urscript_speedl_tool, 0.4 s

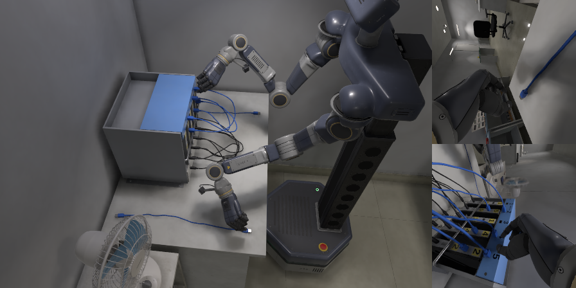R -83 898 1051, -74 67 5, -12 -6 -99, 9, tips 16 30 124, 16 64 125, 6 43 75, -10 41 66, -21 39 60. L 89 1170 575, 68 73 -11, 14 2 99, 11, tips 15 -29 125, 16 -65 126, 6 -44 74, -10 -40 66, -22 -39 59. Base. Camera 1234, -1 77 64, 100 2 0

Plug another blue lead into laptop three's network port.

speedl(in_tool([0.000, 0.000, 0.000, 0.00, 0.00, 0.00]), a=5) # right
rq_move(232) # right
set_thumb([0.000, 0.000, 0.000]) # right
set_index([0.000, 0.000, 0.000]) # right
set_middle([0.000, 0.000, 0.000]) # right
set_ring([0.000, 0.000, 0.000]) # right
set_little([0.000, 0.000, 0.000]) # right
speedl(in_tool([0.087, 0.003, 0.075, 0.01, -0.15, 0.00]), a=5) # left
rq_move(226) # left
set_thumb([0.000, 0.000, 0.000]) # left
set_index([0.000, 0.000, 0.000]) # left
set_middle([0.000, 0.000, 0.000]) # left
set_ring([0.000, 0.000, 0.000]) # left
set_little([0.000, 0.000, 0.000]) # left
set_base([0.000, 0.000, 0.000])
